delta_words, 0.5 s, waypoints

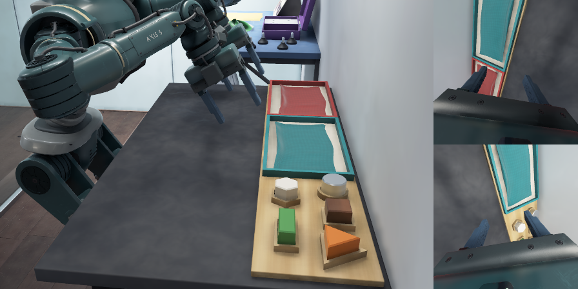R 40 338 884, 49 87 -7, 86 -50 -12, 76. L 66 338 1095, 49 87 -8, -86 50 11, 78. Base. Camera 482, 0 43 90, 100 1 0

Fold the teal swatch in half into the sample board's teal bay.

R left 8 up 10 away 1 tipaway 0 open 3 L left 9 up 10 away 1 tipaway 0 open 3 B500500500
